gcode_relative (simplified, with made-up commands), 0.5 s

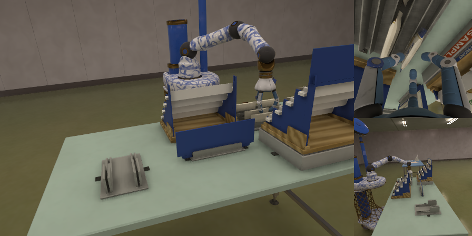R 623 180 90, 6 -1 -100, 100 -2 6, 43, tips 0 -29 147, 25 14 147, -25 15 147. Base. Camera 1552 -500 492, -90 24 -36, 28 96 -7

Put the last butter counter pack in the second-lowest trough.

G91 G1 X0.5 Y0.7 Z-27.7 A0.3 B-0.2 C-0.4 S42.2
